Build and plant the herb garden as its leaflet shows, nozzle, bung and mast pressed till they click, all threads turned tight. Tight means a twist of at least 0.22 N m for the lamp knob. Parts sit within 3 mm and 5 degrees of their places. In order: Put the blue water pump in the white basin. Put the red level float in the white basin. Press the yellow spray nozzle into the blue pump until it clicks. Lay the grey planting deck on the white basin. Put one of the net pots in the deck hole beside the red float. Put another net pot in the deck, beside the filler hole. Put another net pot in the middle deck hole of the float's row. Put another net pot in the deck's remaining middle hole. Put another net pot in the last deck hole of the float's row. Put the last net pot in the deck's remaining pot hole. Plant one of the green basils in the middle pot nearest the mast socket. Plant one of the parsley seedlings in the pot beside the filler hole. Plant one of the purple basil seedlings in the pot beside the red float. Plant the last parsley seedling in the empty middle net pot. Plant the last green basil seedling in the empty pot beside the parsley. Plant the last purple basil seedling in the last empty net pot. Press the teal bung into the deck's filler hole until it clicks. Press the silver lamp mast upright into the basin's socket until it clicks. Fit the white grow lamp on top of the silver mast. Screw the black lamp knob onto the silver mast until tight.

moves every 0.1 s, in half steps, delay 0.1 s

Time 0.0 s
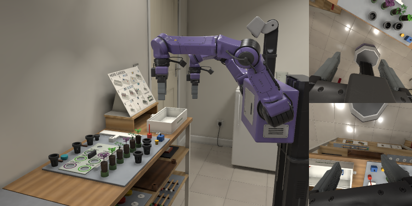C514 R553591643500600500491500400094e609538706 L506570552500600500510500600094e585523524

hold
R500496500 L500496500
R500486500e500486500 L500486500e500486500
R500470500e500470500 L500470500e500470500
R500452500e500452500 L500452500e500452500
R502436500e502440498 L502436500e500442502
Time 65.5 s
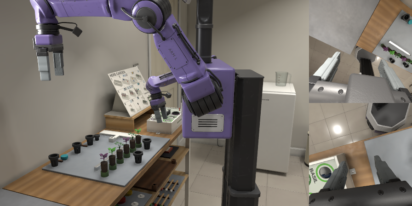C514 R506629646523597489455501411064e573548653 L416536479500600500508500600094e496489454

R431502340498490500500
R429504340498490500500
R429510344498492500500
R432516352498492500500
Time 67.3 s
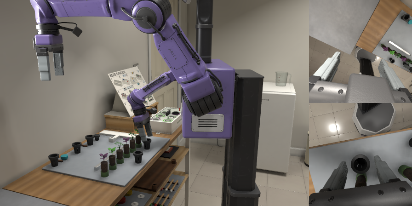C514 R487639605525596490462500408064e535556658 L416536479500600500508500600094e496489453

R500506500
R500502500500500500476
hold
hold
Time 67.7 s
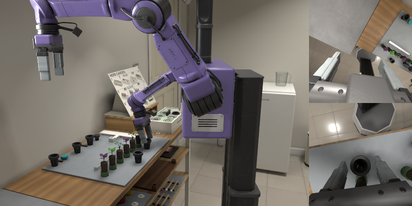C514 R487641605524596490462500408047e535556658 L416536479500600500508500600094e496489453

hold
hold
R500500500500500502494
hold
hold
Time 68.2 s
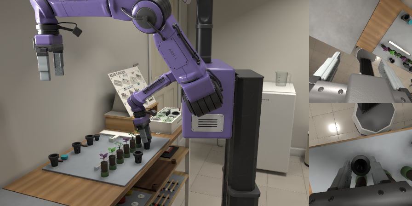C514 R487641605524597490462500408044e535556658 L416537479500600500508500600094e496489453

hold
hold
R500492500
R500482500
R500466500
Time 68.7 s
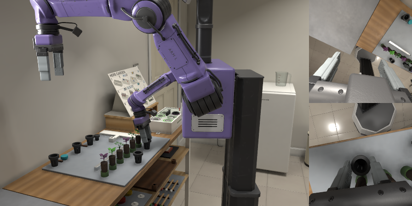C514 R487640605524597490462500408044e536556658 L416537479500600500508500600094e496489453

R500452500
R500434500
R502418502
R502402504
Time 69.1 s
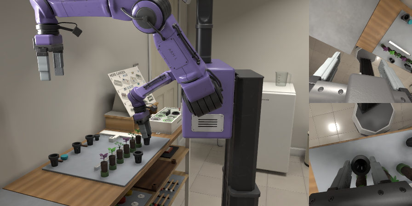C514 R487631605523597490462500408044e539554659 L416537479500600500508500600094e496489453

R503392516
R513406553
R523430596
R533462638
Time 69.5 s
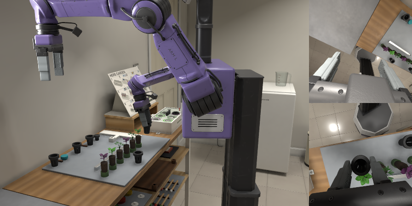C514 R489617611523597490462500408044e547552659 L416537479500600500508500600094e496489453

R537482659
R542496671
R542500673
R542502675
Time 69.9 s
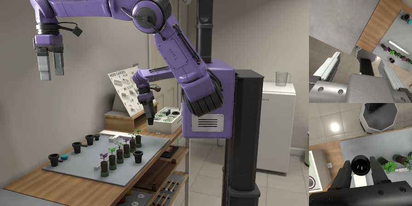C514 R494615635523597489462499408044e563552656 L416536480500600500508500600094e496489453

R542504675
R542504675
R542504675
R542504675
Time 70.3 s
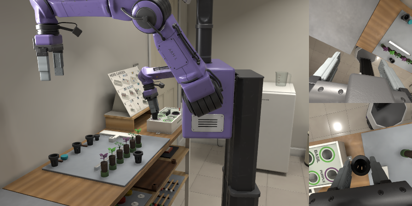C514 R500615660523597489462499408044e570552654 L416536479500600500508500600094e496489453

R542504677
R544504675
R544504675
R544504675
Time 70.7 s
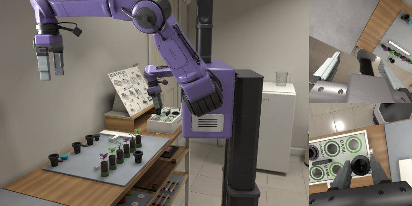C514 R506616686524597489462499408044e568553655 L416536479500600500508500600094e496489453

R542506675
R542514673
R539524663
R532538630
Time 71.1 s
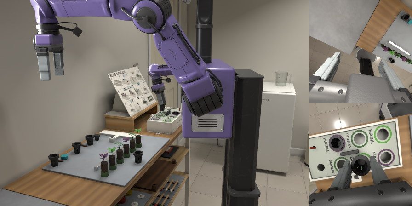C514 R512618712523596488461498408044e557553658 L416536480500600500508500600094e496489453

R523544592
R513534555
hold
hold
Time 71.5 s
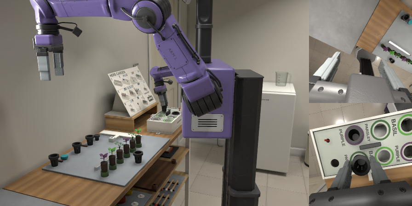C514 R515623723524597489462499408044e545553659 L416537480500600500508500600094e496489453

R502502504
hold
hold
R502508500
R502516500
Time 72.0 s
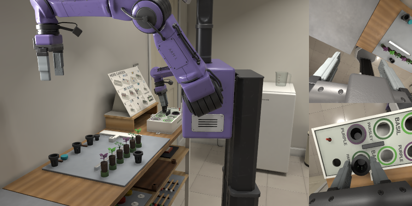C514 R515624724524597490462500408044e545553659 L416536480500600500508500600094e496489453

R502530500
R500542500
R500550500
R500552500
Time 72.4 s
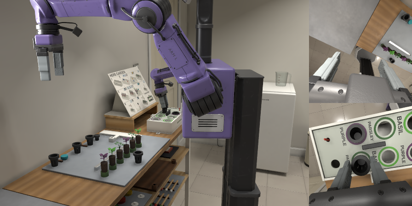C514 R515628724524597490462500408044e543554659 L416536479500600500508500600094e496489453

R500544502
R500534500
R500522500
R500512500
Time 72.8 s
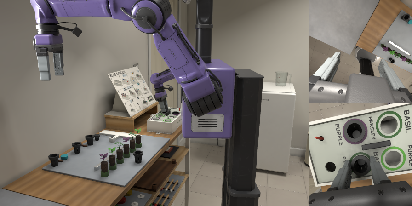C514 R515635724524597490462500408044e539555659 L416536480500600500508500600094e496489453

R500504500500500500500
hold
hold
hold
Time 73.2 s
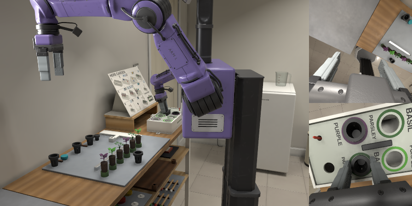C514 R515636724524597490462500408044e539555659 L416537479500600500508500600094e496489453

R500502500500500500514
hold
hold
hold
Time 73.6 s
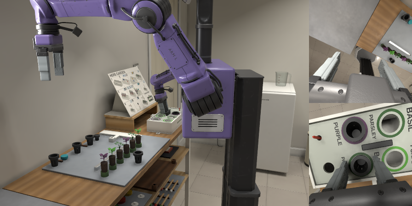C514 R515636724524597490462500408058e539555659 L416536480500600500508500600094e496489453

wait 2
R497480492
R492460479
R473446444500498502500
R455444408500496502500
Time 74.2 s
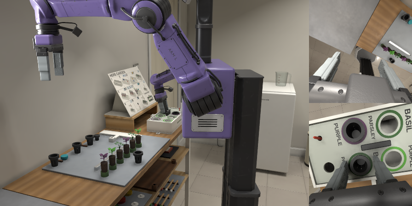C514 R515633722524597490462500408058e544554659 L416537480500600500508500600094e496489454

R436456375502494504500
R423472358503494506500
R412486351503492508500
R406498348503492508506
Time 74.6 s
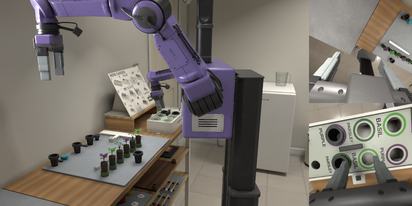C514 R506627705522597492464500407058e557554658 L416536479500600500508500600094e496489454

R400502349501492508500
R396506351501490508500
R390506355501490510500
R385506358501490510500
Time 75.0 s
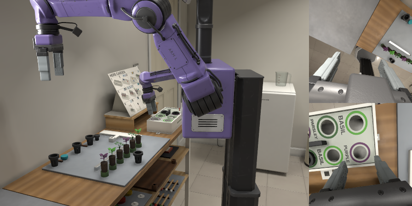C514 R491627683518598495469501405064e556554658 L416536479500600500508500600094e496489454

R379506363501490512500
R375506367501488512500
R372506373501488512500
R366506378501488512500
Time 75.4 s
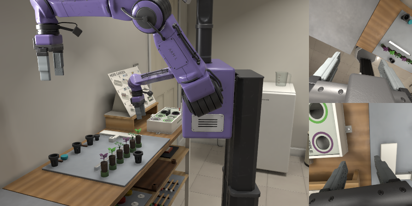C514 R473628663513599497474501403064e545553659 L416536479500600500508500600094e496489454

R361506384501488512500
R357506389501490512500e367496478 Le500500500
R354506393501490510500
R350506397501490510500
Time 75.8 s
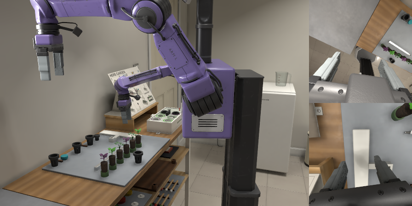C514 R452629647508600499480501402064e525551657 L416536479500600500508500600094e496489454

R346506402501490510500
R343506408501492510500
R341512414501492510500e361516412
R348518420e368526400
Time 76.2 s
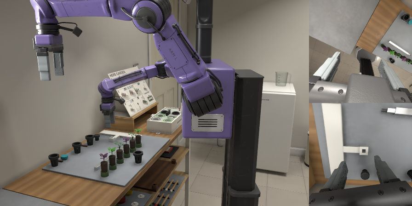C514 R429629633504600500484501401064e503552647 L416536480500600500508500600094e496489454

R374530435501494506500
R405536452
R443530471
hold
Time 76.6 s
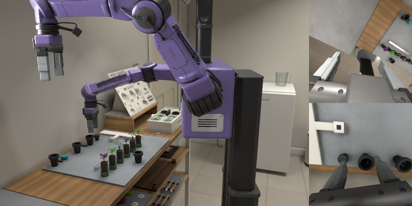C514 R412633624502600500487500401064e491555636 L416537479500600500508500600094e496489454

R489510495500500504500
hold
R500502500
hold
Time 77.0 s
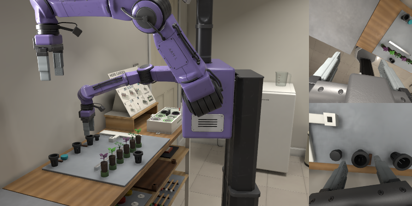C514 R408635622500600500487500401064e488557633 L416536480500600500508500600094e496489454

hold
R500512500
R498524500
R500536500
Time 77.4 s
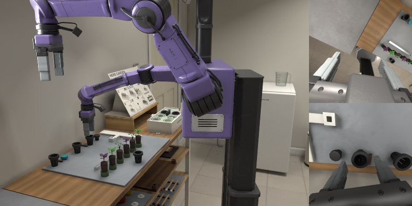C514 R408636622500600500487500401064e488557633 L416537479500600500508500600094e496489454

R498540500498500500500
R500532500
hold
hold
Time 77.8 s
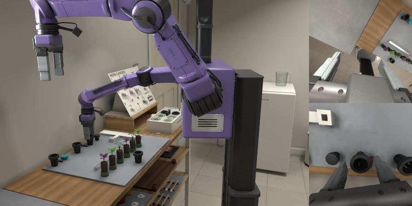C514 R408641622500600500487500401064e487559631 L416537479500600500508500600094e496489454

R500502500500500500476
R500500500
hold
hold
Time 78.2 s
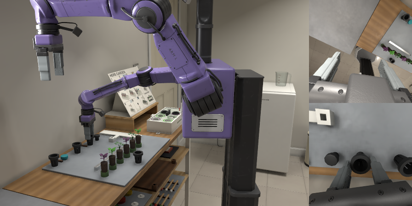C514 R408642622500600500487500401045e487560631 L416536479500600500508500600094e496489454

hold
hold
R511480507500500500495
R526460516
R560444539e559468571
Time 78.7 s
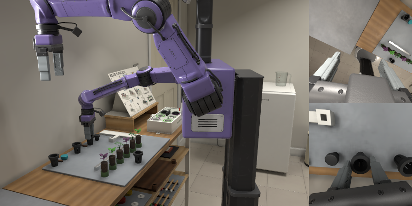C514 R409640623500600500487500401044e488558633 L416537479500600500508500600094e496489454

R594440562e597464595
R626450583e624468607
R643458593e642474601
R651468597e651482589
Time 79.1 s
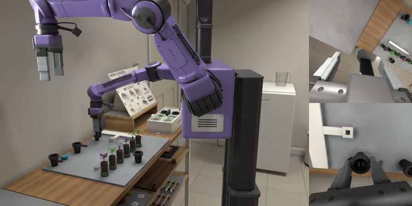C514 R424632633499600500487500401044e504553647 L416537479500600500508500600094e496490454

R655472596
R655474596
R656474598
R656474598
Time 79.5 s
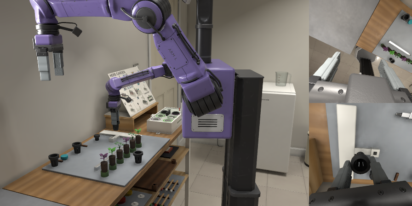C514 R447628648499600500487500401044e528552657 L416537479500600500508500600094e496489454

R656474598
R656474598
R654474598
R654474598e644508477
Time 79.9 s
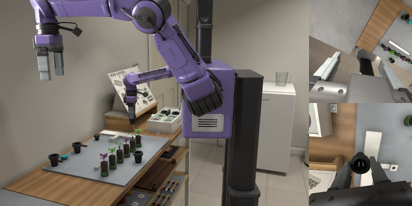C514 R470624663500600500487500401044e552553658 L416536480500600500508500600094e496489454

R654474598
R656474600
R656474600
R656474600
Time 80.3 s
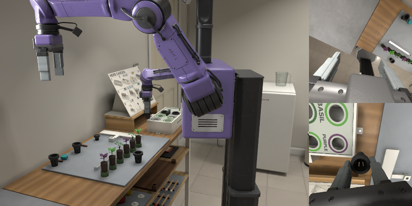C514 R492620677500600499487499401044e572554653 L416537479500600500508500600094e496490454

R656478598
R653492596
R645510593e560522458
R615534572
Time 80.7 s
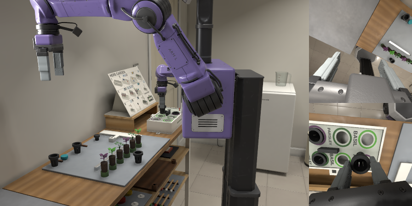C514 R515618692500600499487499401044e585556646 L416536479500600500508500600094e496489454

R579550549
R543546526
hold
hold
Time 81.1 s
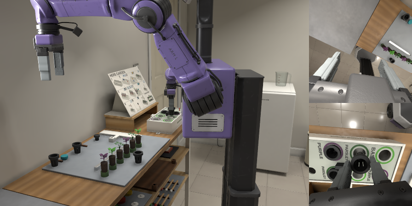C514 R525624698500600499487499401044e588559643 L416536480500600500508500600094e496489453

hold
hold
hold
R500508500
R500516500
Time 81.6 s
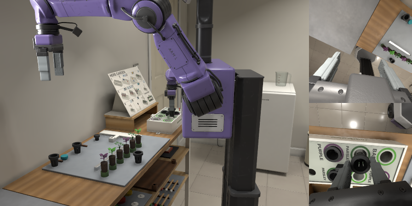C514 R525625698500600500487500401044e588559643 L416536479500600500508500600094e496489453

R500530500
R500540500
R500548498
R500550500
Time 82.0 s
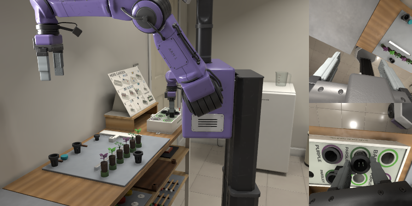C514 R525628698500600499487500401044e587560644 L416536479500600500508500600094e496489453

R502546498
R502536500e496516500
R502522500
hold
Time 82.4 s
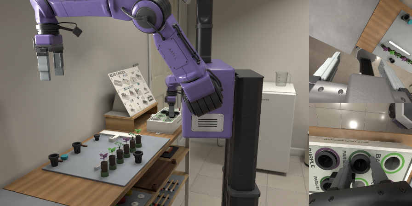C514 R525636698501600499487500401044e586562644 L416537480500600500508500600094e496489454

R500504500
hold
hold
R500500500500500500514
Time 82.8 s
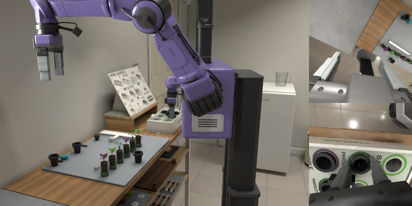C514 R525637698500600500487500401044e586563644 L416536479500600500508500600094e496490454

hold
R500500500
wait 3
R498478498
R489454495
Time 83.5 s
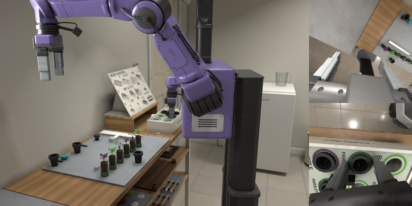C514 R525637698500600500487500401058e586563644 L416536479500600500508500600094e496490454

R462428481500502498500
R430418462500502496500
R396430439499504494500
R376452419499506492500e443470539
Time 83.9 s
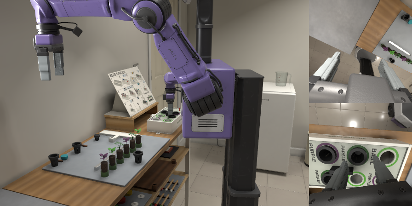C514 R520627695501600500486500401058e584558646 L416536480500600500508500600094e496490454

R370474399497508492500e430478543
R373488385497510490506e425480541
R384492374497510490500e417482540
R395494363497512488500
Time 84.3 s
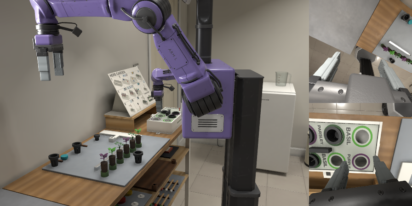C514 R500622681506600499482500402064e573554652 L416537480500600500508500600094e496489454

R406494352497512488500
R417496345497512488500
R431496340497512490500
R443496335497512490500
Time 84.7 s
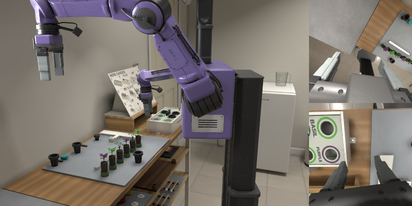C514 R486621659512599497476500403064e561553657 L416537479500600500508500600094e496490454

R452496332497512490500
R462494327495510490500
R470494326495510490500
R478494325495510490500
